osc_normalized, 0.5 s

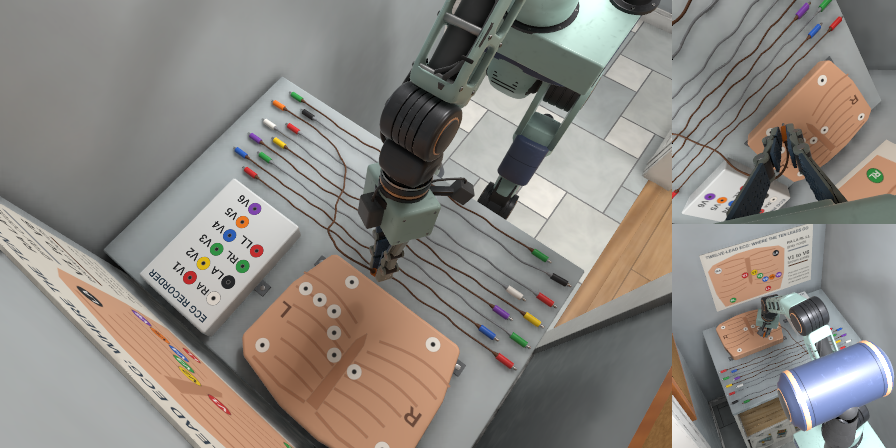R 605 63 137, 29 7 -95, 48 85 21, 10. Base. Camera 800 171 828, -28 -28 -92, -61 79 -5

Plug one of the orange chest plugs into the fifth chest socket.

[0.310, -0.301, -0.073, -0.354, -0.315, 0.270, 1.00, 0.000, 0.000, 0.000]
